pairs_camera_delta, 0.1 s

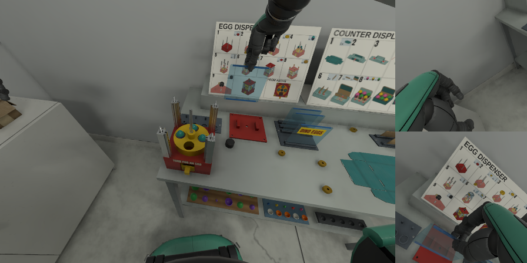R 156 -194 413, -2 67 74, 16 -73 66, 0, tips 16 39 124, 25 51 126, 7 52 125, -10 42 56, -22 42 51. L -482 -68 329, -1 66 75, -15 74 -66, 24, tips 15 -20 124, 15 -74 125, 6 -44 74, -10 -40 66, -22 -39 60. Base. Head -6 41. Camera 1295, 1 -66 -75

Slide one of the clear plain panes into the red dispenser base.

R: position x=-54 y=-1 z=-17 rotation rx=-0.1 ry=-0.1 rz=+0.0 thumb thumb_x=+3 thumb_y=+20 thumb_z=-8 index index_x=-4 index_y=-11 index_z=-5 middle middle_x=-2 middle_y=-8 middle_z=-5 ring ring_x=+0 ring_y=+0 ring_z=+0 little little_x=+1 little_y=+0 little_z=+1 | L: position x=+0 y=+0 z=+0 grip=+1 thumb thumb_x=+0 thumb_y=+0 thumb_z=+0 index index_x=+0 index_y=+0 index_z=+0 middle middle_x=+0 middle_y=+0 middle_z=-1 ring ring_x=+0 ring_y=+0 ring_z=-1 little little_x=+0 little_y=+0 little_z=+0 | base forward=+0 left=+0 turn_left=+0.0 | head pan=+0.1 tilt=+0.0
